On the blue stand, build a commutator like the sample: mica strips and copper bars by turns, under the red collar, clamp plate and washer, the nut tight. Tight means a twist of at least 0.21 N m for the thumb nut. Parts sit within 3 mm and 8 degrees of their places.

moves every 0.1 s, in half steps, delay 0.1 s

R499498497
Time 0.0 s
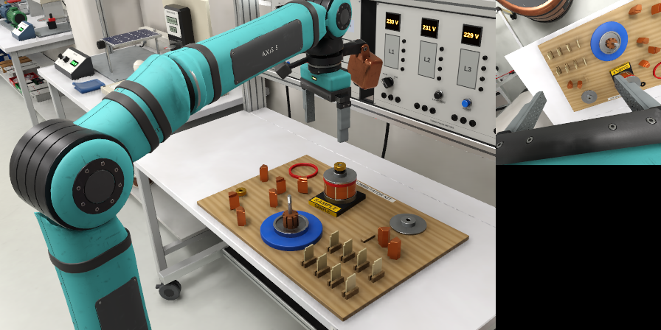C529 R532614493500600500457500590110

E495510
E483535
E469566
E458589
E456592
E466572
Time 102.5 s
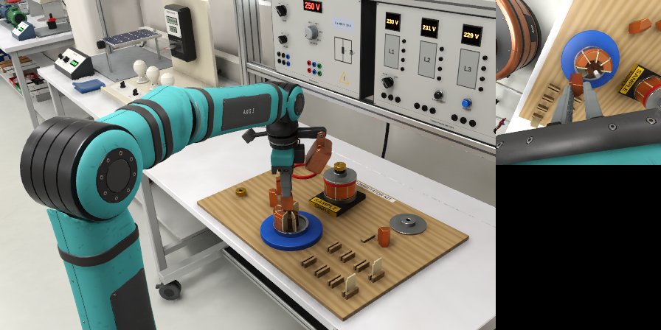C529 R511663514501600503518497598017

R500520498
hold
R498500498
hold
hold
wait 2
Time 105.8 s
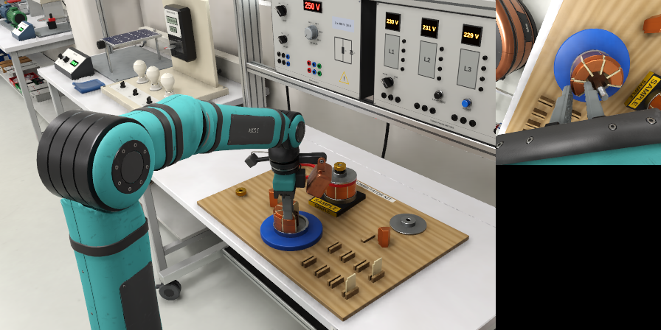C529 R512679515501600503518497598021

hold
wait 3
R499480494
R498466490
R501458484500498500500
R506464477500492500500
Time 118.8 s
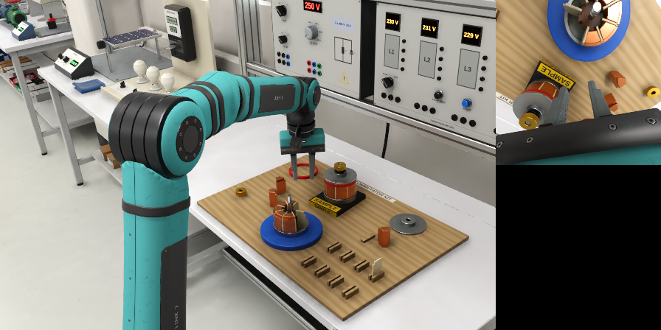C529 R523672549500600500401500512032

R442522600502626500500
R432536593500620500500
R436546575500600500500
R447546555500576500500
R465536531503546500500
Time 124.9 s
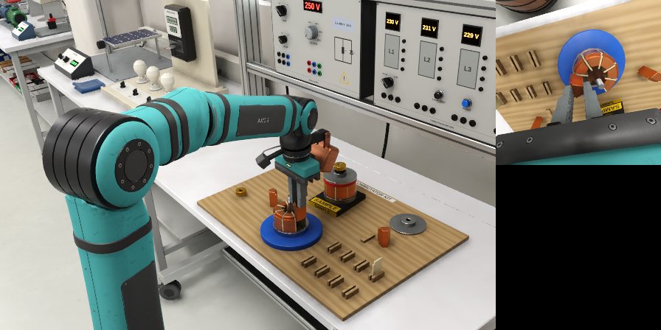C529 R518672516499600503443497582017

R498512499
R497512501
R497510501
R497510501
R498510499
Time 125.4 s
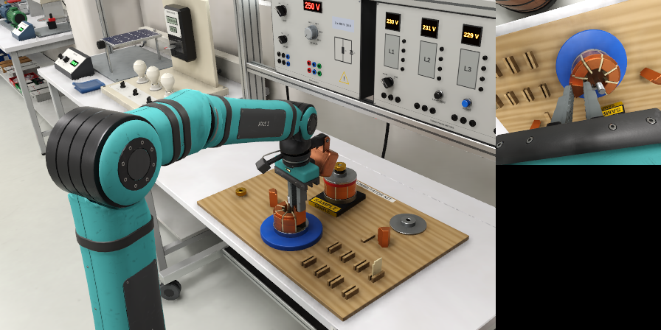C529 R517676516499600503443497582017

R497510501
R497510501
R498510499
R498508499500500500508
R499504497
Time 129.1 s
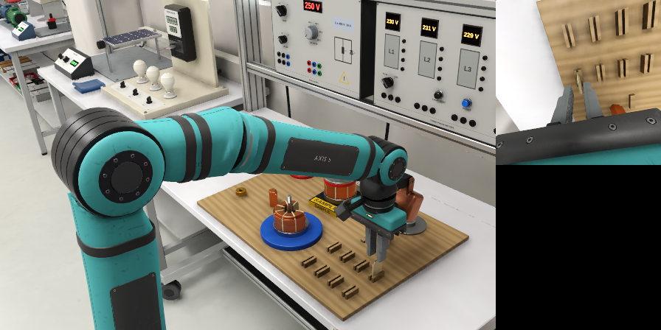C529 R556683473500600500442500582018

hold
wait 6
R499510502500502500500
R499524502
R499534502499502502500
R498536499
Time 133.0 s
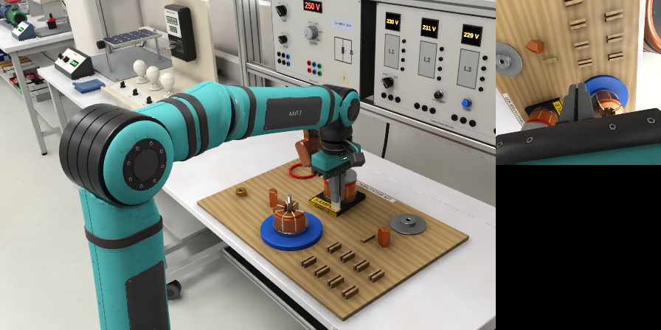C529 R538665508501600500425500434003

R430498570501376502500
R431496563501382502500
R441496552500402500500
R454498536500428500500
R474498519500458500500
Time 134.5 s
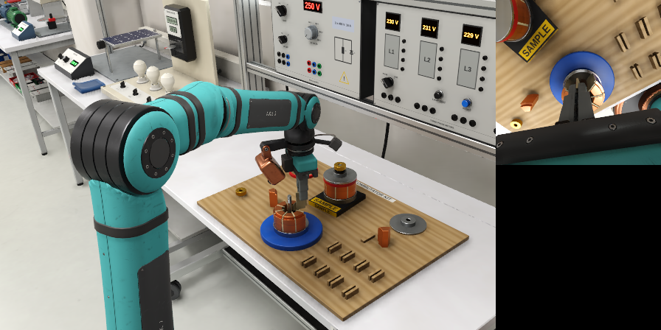C529 R521674525501600500521500402003

hold
R500500498
R501504496502500502500
R501508496
R499512496
R498512498
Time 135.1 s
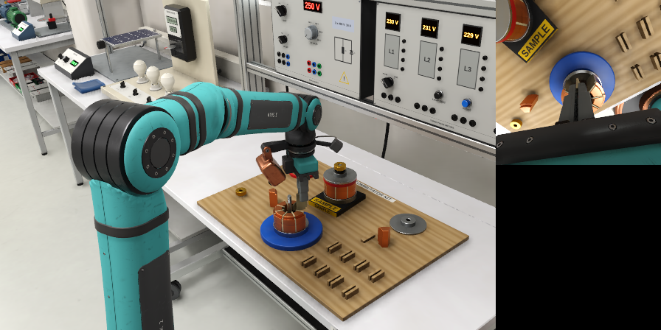C529 R521675525500600500521500402003

R498512498
R498512498
R498514498
R498512498
R498512498
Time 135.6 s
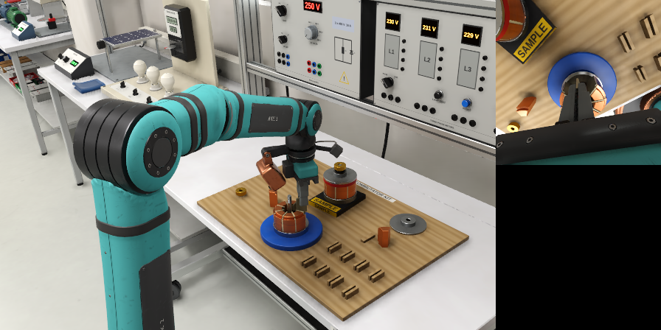C529 R521679525499600500521500402003

R498512498
R498512498
R498512498
R498512498
R498512498
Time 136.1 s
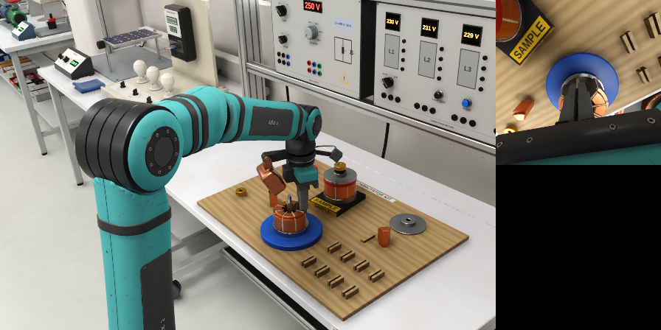C529 R521682525499600500521500402003

R498512498
R498512498
R498510498
hold
R500500498500500500510
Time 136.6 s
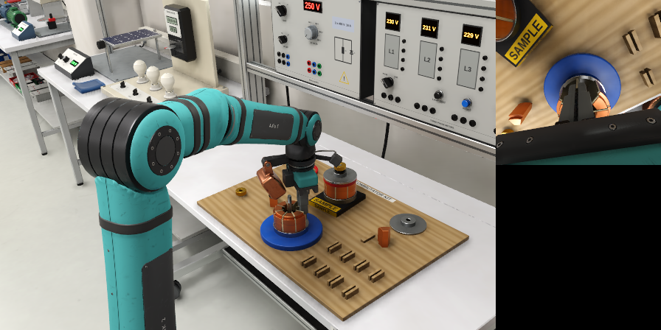C529 R521685525499600500521500402003

R500498498500500500507
hold
hold
hold
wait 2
R498484498
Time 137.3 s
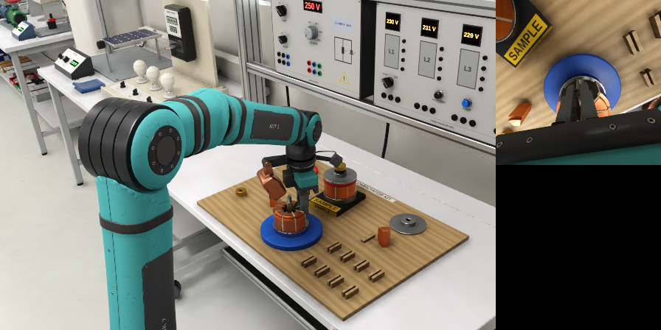C529 R521685525499600500521500402009

R498468498
R498444498
R500432498
R513442497500502500500
R532460495500506500500
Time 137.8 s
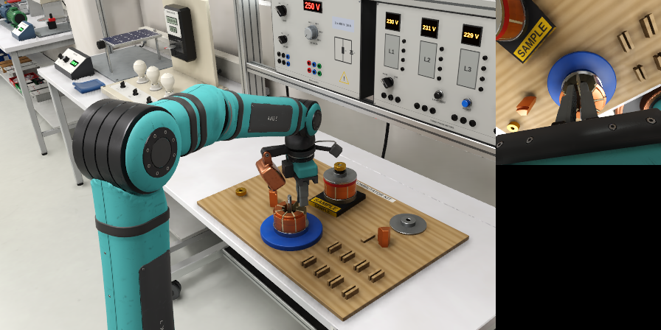C529 R521676525499600500521500402009

R567482486500512500500
R599492478500518500500
R625502463500522500500
R636508449500526500523
R638518433500528498500
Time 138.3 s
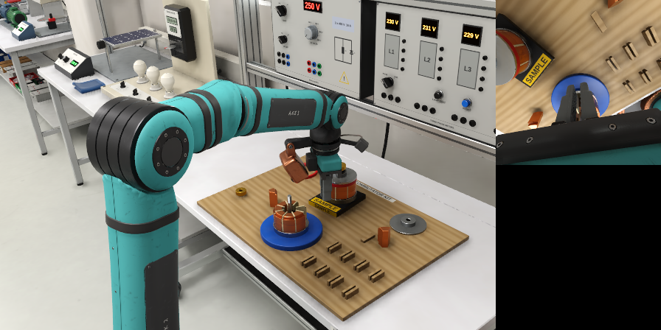C529 R538674521499600500511500401009

R634528422500528498500
R618536418500526498500
R599536421500522498500
R568534436498516498500
R543526455498510498500
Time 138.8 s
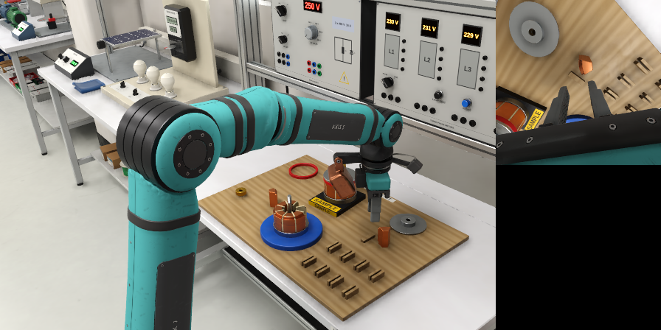C529 R563680506499600501493501400032

R520518476
R507508489500502498500
hold
hold
hold
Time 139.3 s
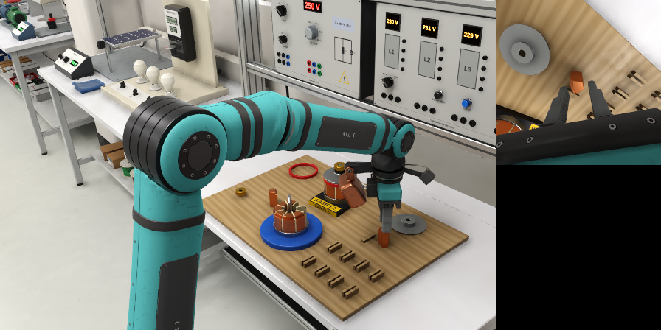C529 R567683502500600500489500401032

R498508498
R498516498
R498518498
R500512500
hold
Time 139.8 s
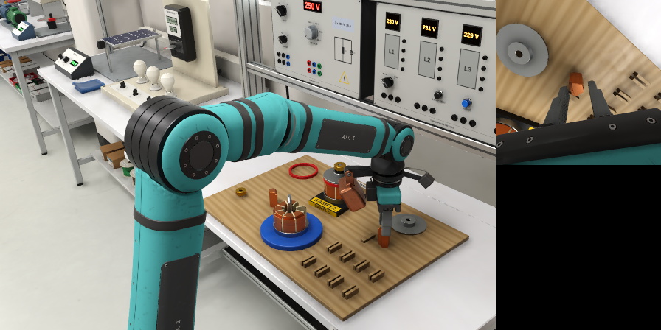C529 R567686502500600500489500401032

R500500498500500500468
hold
hold
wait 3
R498494498
R496484500500504500500
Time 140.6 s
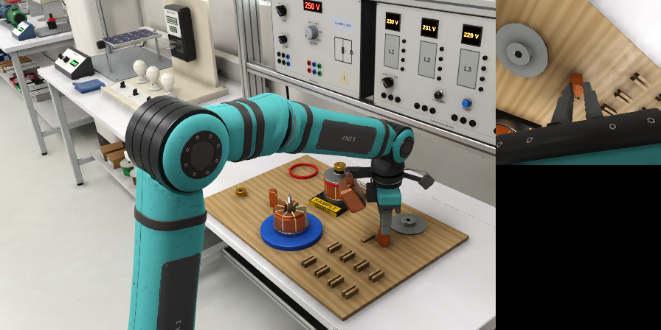C529 R567687502500600500489500401017

R490466503500510500500
R473438509500528500500
R452414518500548500500
R424396531498578500500
R401394540498600500500
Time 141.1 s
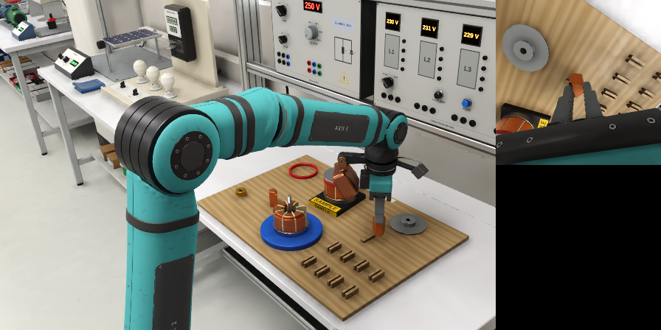C529 R562677504500600500472500404017

R389410546498616501500
R383434548498620501500
R383462549500622503500
R382482548500620503500
R390492545502614501500
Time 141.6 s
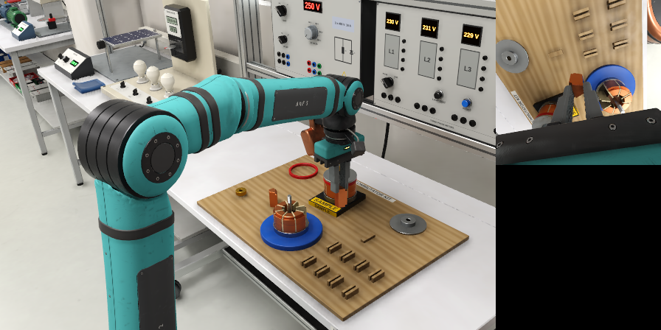C529 R540662514499600498411498455017

R400496540502602501500
R424500529502578502500
R449504519502552502500
R474516509500528502500
R488528503
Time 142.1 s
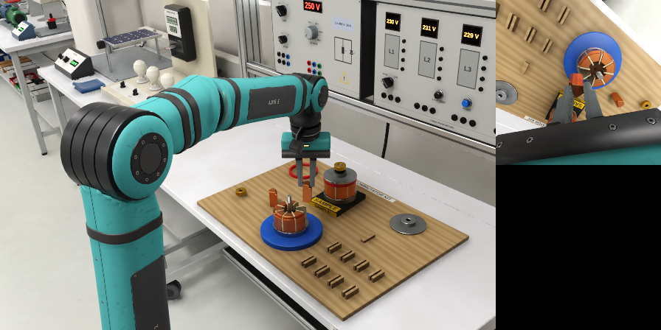C529 R523663521497600500401497514017

R496528499500504500500
hold
hold
R500498498
hold
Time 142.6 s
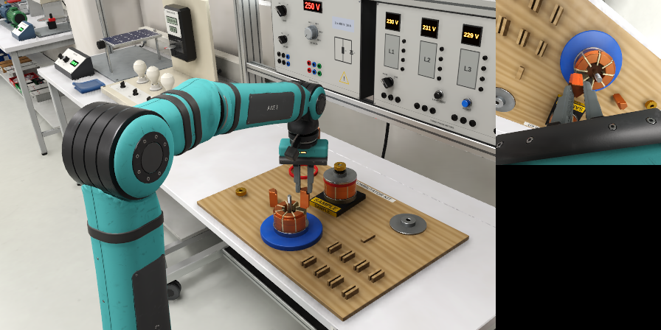C529 R522667521497600500402497518017

hold
hold
hold
R499496496
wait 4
R500498498
R500502498
R498506498
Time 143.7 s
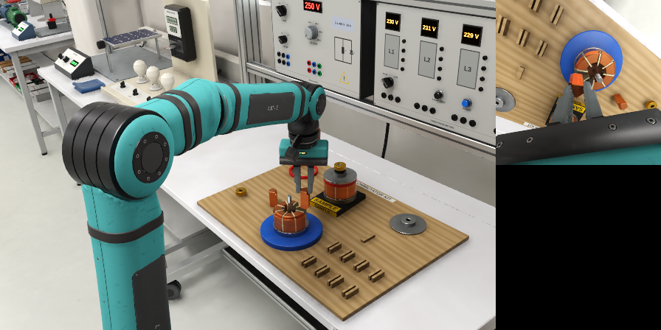C529 R522667521497600500402497518017

R497510496
R497510496502500498500
R498512498
R498510498
R498510498
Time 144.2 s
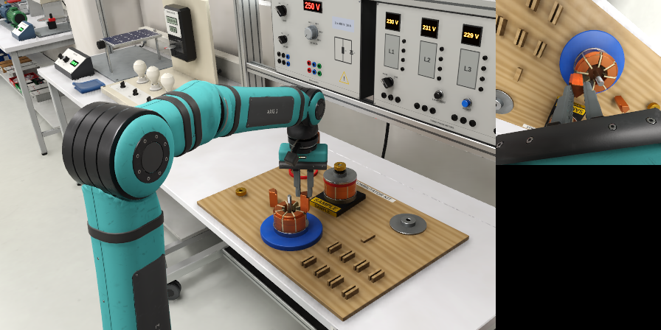C529 R522670521498600501402498518017

R498510498
R496510499
R496512499
R496512499
R498512498
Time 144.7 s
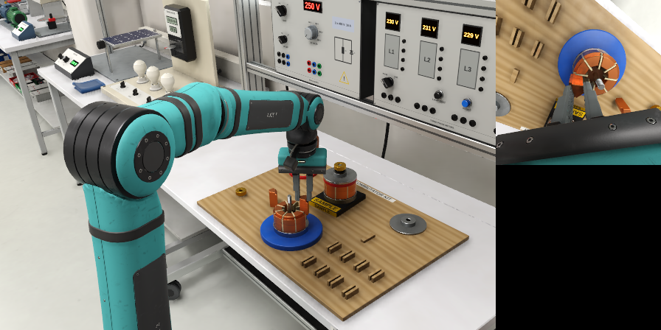C529 R521673522498600501402498518017

R498510498
R496510499
R495510497
R495510497
R498510498
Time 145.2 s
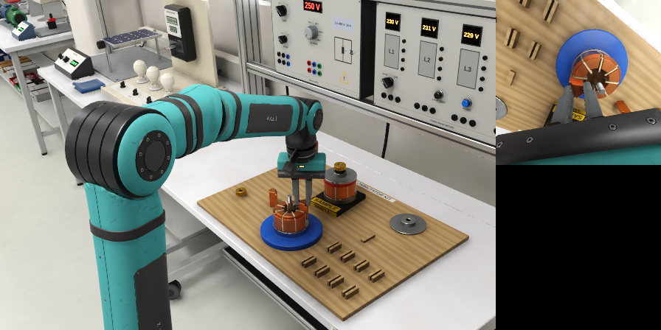C529 R521676522498600501402498518017

R498510498
R498510498
R498508498
R498506498500500500508
hold
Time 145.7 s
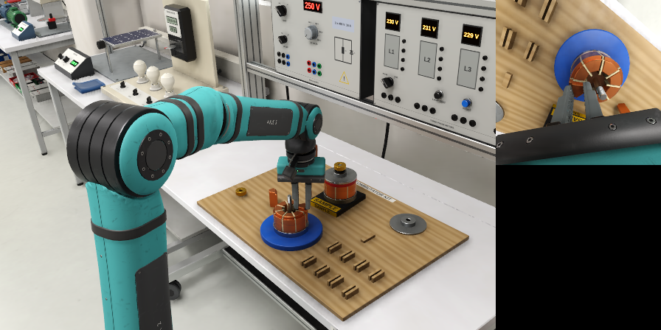C529 R520679522498600501402498518017

R499500496500500500510
R499496496500500500503
R498498498
hold
hold
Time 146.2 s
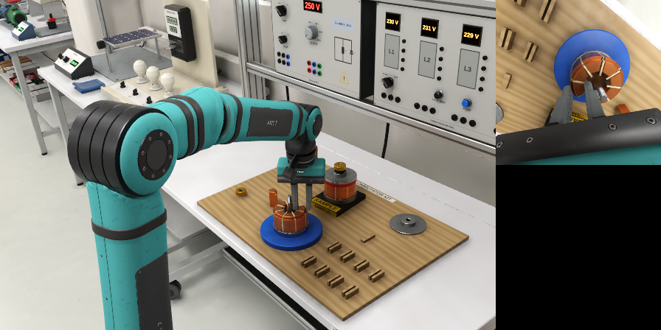C529 R520679522498600500402498518021

hold
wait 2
R501480496
R504466497
R505456505
R501462518500496500500
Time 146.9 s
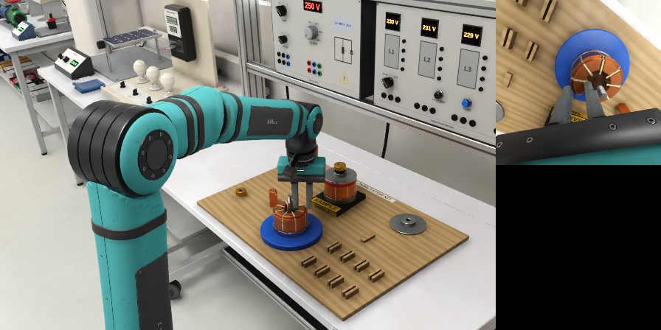C529 R521678522498600500402498518021

R495476550500490500500
R486488580500484498500
R467498609500480498500
R448508624500476498512
R428522620502474498500
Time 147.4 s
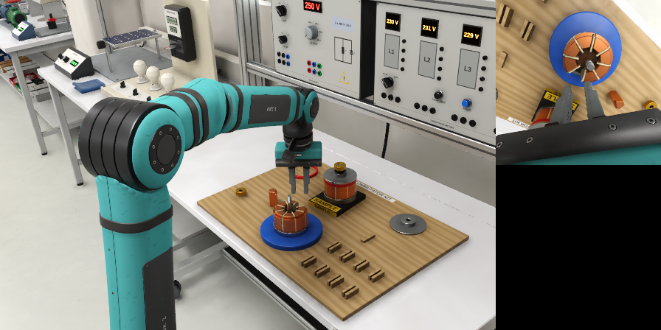C529 R519673533499600500401499510021

R417536606502476498500
R424546578502480498500
R440546552502486500500
R463536527
R481520509
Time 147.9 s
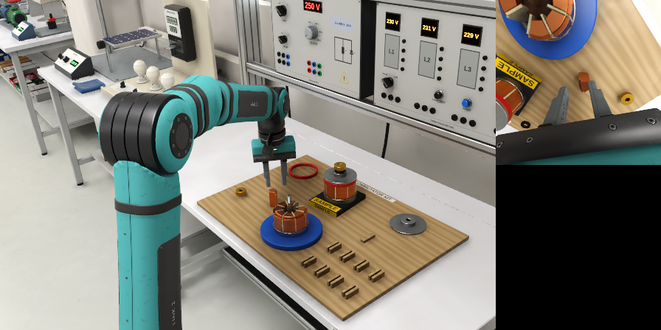C529 R505680554501600500400501494033

hold
R498500498500500500500
R500498498
hold
hold
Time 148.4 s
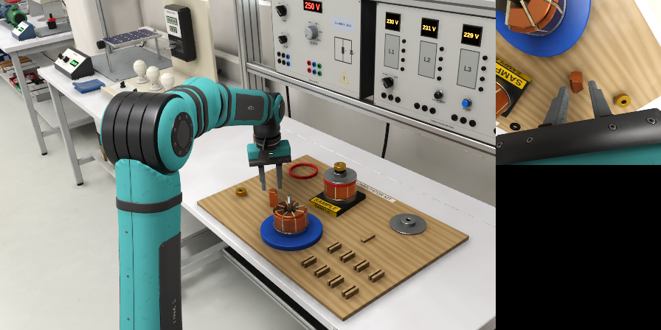C529 R502683555500600500400500493033

R500506498
R500514498
R500518498
R500512498
hold
